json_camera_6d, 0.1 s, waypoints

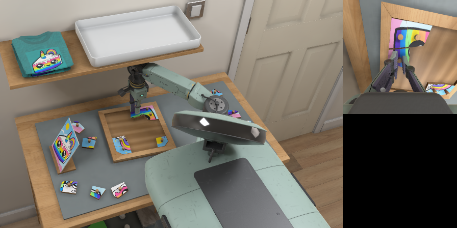R -154 -21 1990, -9 70 71, 47 66 -59, 9. Base. Camera 1463, 9 -70 -71
{"arm": {"position": [-0.154, -0.021, 1.990], "rotation": [0.879, -0.281, 0.385, 0.468, 0.660, -0.588], "gripper": 0.009}, "base": [0.000, 0.000, 0.000]}

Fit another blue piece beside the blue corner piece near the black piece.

{"arm": {"position": [-0.152, -0.018, 1.995], "rotation": [0.879, -0.281, 0.385, 0.468, 0.660, -0.587], "gripper": 0.006}, "base": [0.000, 0.000, 0.000]}
